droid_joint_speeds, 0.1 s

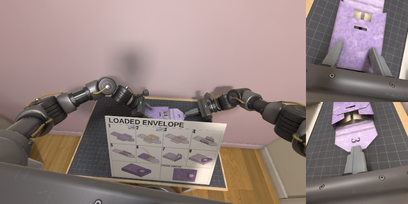R joints 62 27 -93 53 -43 48 -158, 558 -123 21, -16 86 -49, 98 18 0, 0. L joints 48 31 -62 92 -59 -12 -131, 519 84 38, 11 -62 -78, -98 -18 0, 56. Torso joints 784. Base. Camera 122 11 672, 60 9 -80, 15 -99 0

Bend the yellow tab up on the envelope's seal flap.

[0.07, 0.01, -0.36, 0.08, 0.49, 0.12, 0.35, 1.00, 0.00, 0.00, 0.00, 0.00, 0.00, 0.00, -0.01, 0.49, 0.002, 0.000, 0.000, 0.00]
